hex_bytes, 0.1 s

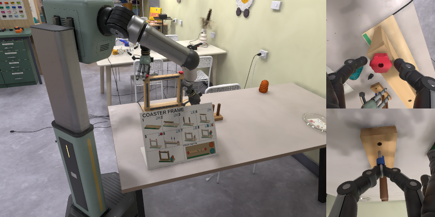R 264 760 1333, 47 87 15, -30 0 95, 0, tips 0 -5 145, 23 81 144, 0 5 146, -23 78 145. L -112 554 1448, 0 100 1, 30 -1 95, 44, tips 0 32 145, 23 -101 131, 0 -30 146, -23 -101 131. Base. Camera 1594, 0 49 87, 100 -1 0

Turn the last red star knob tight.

800800800800800800FFF8008008008008008008008008008008008008008027FB8067FB55BA6B800800800800800800800800800800800800800800800
